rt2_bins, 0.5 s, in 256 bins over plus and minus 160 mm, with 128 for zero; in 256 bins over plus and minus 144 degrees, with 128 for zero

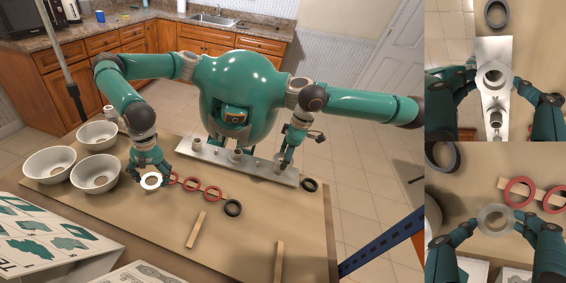R 539 -135 940, 0 1 -100, -33 94 1, 60, tips 0 -38 145, 12 38 147, -12 38 147. L 304 246 984, -1 1 -100, 100 -3 -1, 60, tips 0 38 145, 12 -38 146, -12 -39 147. Base. Camera 864 139 1462, -73 -20 -65, -35 93 9

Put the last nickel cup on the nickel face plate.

0 34 155 157 128 128 139 165 128 128 128 128 128 128 128 128 128 128 128 128 128 128 128 165 128 128 128 128 128 128 128 128 128 128 128 128
